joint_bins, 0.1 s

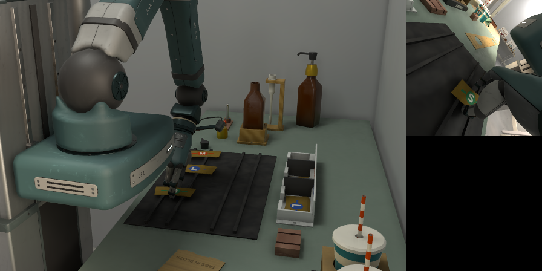R joints -83 44 120 54 168, 101 282 16, -13 -1 -99, 5 -100 0, 26, tips 15 17 124, 15 73 125, 7 43 73. Torso joints 647. Base. Camera 474 -734 526, -27 91 -33, 96 29 0

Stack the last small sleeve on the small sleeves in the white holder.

128 128 128 128 128 28 128 128 128 128 128 128 128 128 128 128 128 128 128
